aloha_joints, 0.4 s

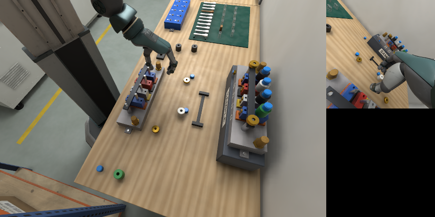R joints -23 63 135 -58 -7, 394 151 136, 8 -5 -100, 88 48 5, 48, tips 15 14 124, 21 76 125, 4 79 125. Torso joints 884. Base. Camera 679 -115 524, -37 34 -86, 73 68 -5
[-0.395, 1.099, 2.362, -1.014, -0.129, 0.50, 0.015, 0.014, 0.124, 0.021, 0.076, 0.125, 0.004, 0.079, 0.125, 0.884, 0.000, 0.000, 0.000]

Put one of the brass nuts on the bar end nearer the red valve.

[-0.502, 1.229, 2.069, -0.825, 0.061, 0.36, 0.016, 0.026, 0.123, 0.021, 0.068, 0.125, 0.004, 0.073, 0.125, 0.884, 0.000, 0.000, 0.000]
